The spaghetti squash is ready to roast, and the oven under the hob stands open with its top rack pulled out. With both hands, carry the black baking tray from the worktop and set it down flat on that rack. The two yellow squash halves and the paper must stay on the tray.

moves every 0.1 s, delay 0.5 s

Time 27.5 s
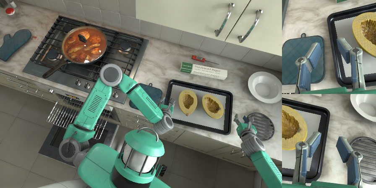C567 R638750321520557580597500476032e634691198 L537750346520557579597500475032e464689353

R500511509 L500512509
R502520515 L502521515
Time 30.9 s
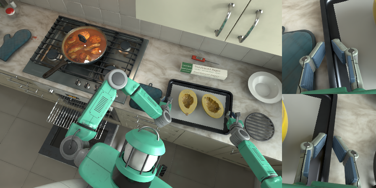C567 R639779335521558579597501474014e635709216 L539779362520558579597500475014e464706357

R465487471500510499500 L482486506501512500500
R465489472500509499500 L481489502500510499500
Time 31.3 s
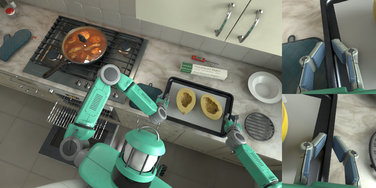C567 R631772326530558576593501463014e636708209 L535773364529558576593500464014e454700361

R471494483500503499500 L479494495501504500500
R477495488499502499500 L482495494501503500500
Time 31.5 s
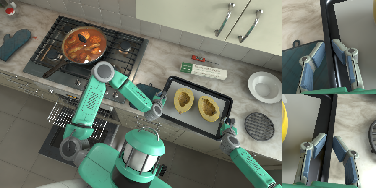C567 R624770320536558573589501455014e636708208 L531770366536558573590500456014e447697362

R483496492 L486496494
R489496495 L491496495
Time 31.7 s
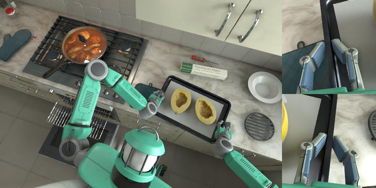C567 R617769315540557571587501450014e636708208 L527769366540558571587499451014e440695363

L496496497
hold
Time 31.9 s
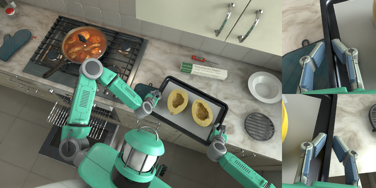C567 R611768311543557570585501447014e636708210 L523768365543558570585500448014e435695364

L499497498
hold
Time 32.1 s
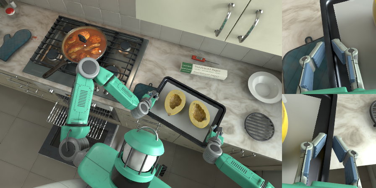C567 R608768309543558569584501446014e636708211 L520768365544557569585500447014e433694364

B498500501
B491500503
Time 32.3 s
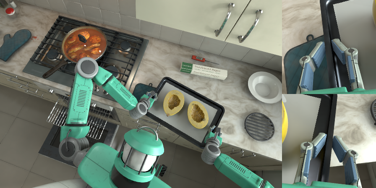C567 R607768309543558569584501446014e636708212 L519768364543558569585500447014e432694364

B482500505
B472500508
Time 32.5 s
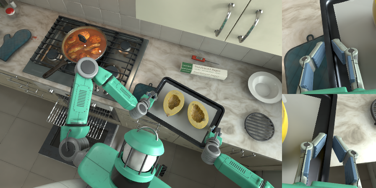C567 R607768309543558569584501446014e636708212 L519768364543558569585500447014e432694364

B462500512
B454500515
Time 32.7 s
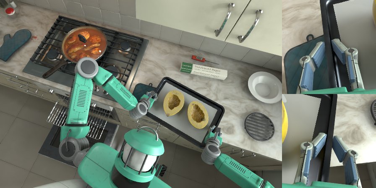C567 R607768309543558569584501446014e636708211 L519768364543558569585500447014e432694364

L497496498 B447500516
B441500518
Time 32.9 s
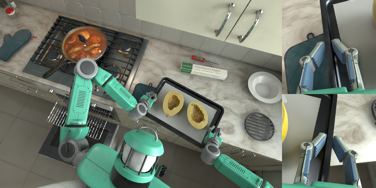C567 R605769307543558569585501447014e634708210 L516769362543558570585500448014e429694361

B436500520
B432500521
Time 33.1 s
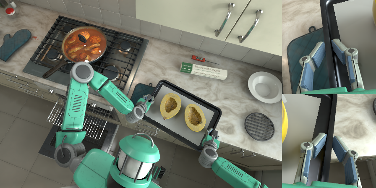C567 R600768303542558570586501448014e631708206 L510768355542558570586500449014e423694353

B430500522
B430500522
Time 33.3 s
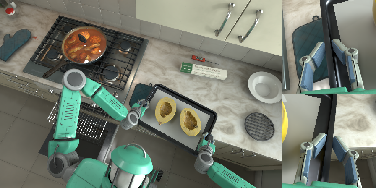C567 R592768296540558571587501450014e625708200 L501768347540558571587500451014e414694343

B431499521
B433499521
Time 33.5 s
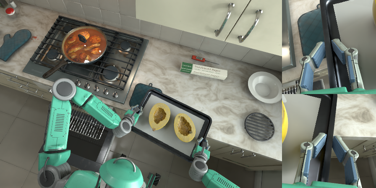C567 R583768288538558572588501453014e619708193 L490768336538558572589500454014e404694329

B437500520
B442500518
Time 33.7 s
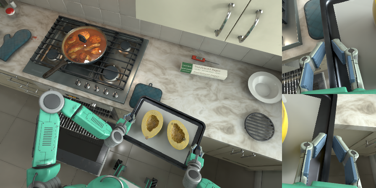C567 R573768278536558573590501456014e612708184 L479768323536557574590500457014e393694314

B449500516
B456500514
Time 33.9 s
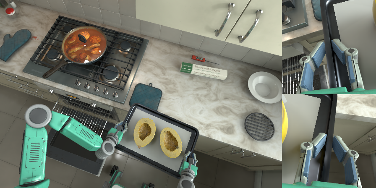C567 R561768266533558575591501459014e606708176 L466768307533557575592500460014e383694298

B465500511
B474500508
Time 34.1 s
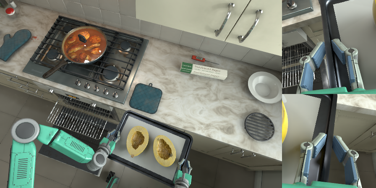C567 R555768259531558575592501462014e601708168 L459768298531557576593500462014e374694283

B484500505
B493501502
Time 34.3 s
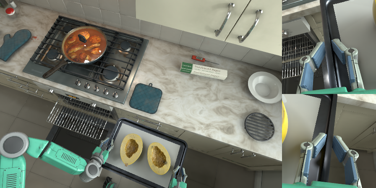C567 R548768251529558576593501464014e596708162 L451768288529557577594500465014e366694271

B499504500
B501510500
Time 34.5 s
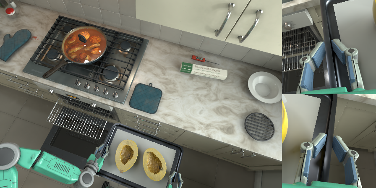C567 R544768245528558577594501465014e593708157 L446768280528557577594500466014e362694262

B501518500
B500526499
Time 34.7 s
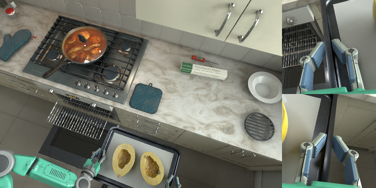C567 R542768243527558577594501466014e592708154 L444768277527557577594500467014e359694258

B500534499
B500540499
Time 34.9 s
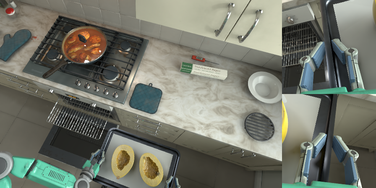C567 R542768243527558577594501466014e591708154 L443768277527558577594500467014e358694258

B500546500
B500551500
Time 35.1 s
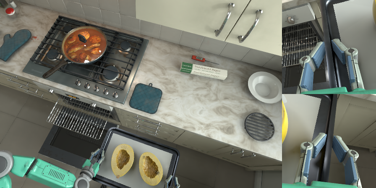C567 R539769244527558577594501466014e588708156 L441768278527558577594500467014e355694259

B500556499
B500561499
